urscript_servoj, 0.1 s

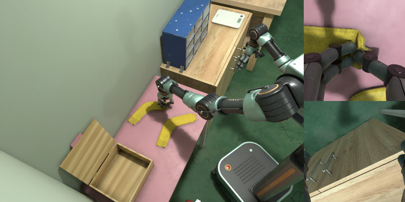R joints 12 -7 98 -7 -110 -91, 476 -200 129, 0 0 -100, 0 100 0, 126, tips 0 -75 146, 12 74 147, -12 74 147. L joints 36 11 41 8 -77 44, 583 349 20, 1 2 -100, -62 -79 -2, 0, tips 0 7 143, 12 -6 144, -12 -6 145. Torso joints 840. Base. Camera -74 718 1246, 50 -22 -84, -54 -83 -11
servoj([0.2141, -0.1234, 1.7068, -0.1285, -1.9193, -1.5895]) # right
rq_move(0) # right
set_thumb([0.000, -0.075, 0.146]) # right
set_index([0.012, 0.074, 0.147]) # right
set_middle([-0.012, 0.074, 0.147]) # right
servoj([0.6284, 0.1857, 0.7178, 0.1373, -1.3407, 0.7685]) # left
rq_move(255) # left
set_thumb([0.000, 0.007, 0.143]) # left
set_index([0.012, -0.006, 0.144]) # left
set_middle([-0.012, -0.006, 0.145]) # left
set_torso([0.840])
set_base([0.000, 0.000, 0.0000])

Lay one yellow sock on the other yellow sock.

servoj([0.2135, -0.1235, 1.7081, -0.1285, -1.9196, -1.5896]) # right
servoj([0.6302, 0.2092, 0.7964, 0.1661, -1.4289, 0.7616]) # left
set_thumb([0.000, 0.002, 0.141]) # left
set_index([0.012, -0.002, 0.143]) # left
set_middle([-0.012, -0.002, 0.143]) # left
set_base([0.000, 0.000, -0.0003])
